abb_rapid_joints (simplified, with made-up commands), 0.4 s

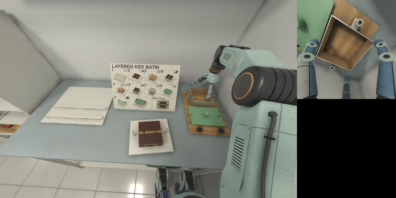R joints 13 35 61 3 73 -14, 586 -130 911, -1 1 -100, 100 0 -1, 142, tips 0 -82 147, 71 41 147, -71 41 146. Torso joints 154. Base. Camera 60 216 1400, 64 5 -77, 8 -100 0
MoveAbsJ [12.9,35.4,61.1,3.2,73.1,-13.7], v10, fine, tool0;
g_MoveTo 142.1;
Set_thumb [0.0,-82.3,146.9];
Set_index [71.1,41.2,146.7];
Set_middle [-71.1,41.3,146.5];
Set_torso [153.8];
Set_base [0.0,0.0,0.0];

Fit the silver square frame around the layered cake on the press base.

MoveAbsJ [12.8,35.6,62.5,3.3,71.1,-13.8], v30, fine, tool0;
Set_index [71.1,41.1,146.8];
Set_middle [-71.0,41.2,146.5];
Set_base [0.0,0.2,0.0];
